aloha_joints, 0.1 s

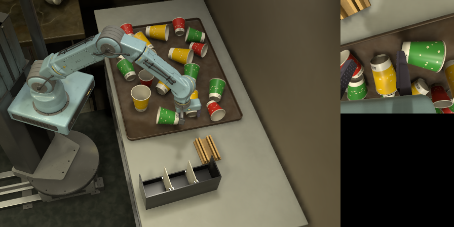R joints -12 46 -10 80 -11 61 -132, 671 54 949, 6 -4 -100, -89 -45 -3, 70. Torso joints 524. Base. Camera 831 -904 2335, -12 56 -82, 96 29 5
[-0.206, 0.795, -0.179, 1.390, -0.187, 1.070, -2.306, 0.97, 0.524, 0.000, 0.000, 0.000]

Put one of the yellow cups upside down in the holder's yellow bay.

[-0.179, 0.865, -0.085, 1.262, -0.136, 1.246, -2.334, 0.97, 0.524, 0.000, 0.000, 0.000]
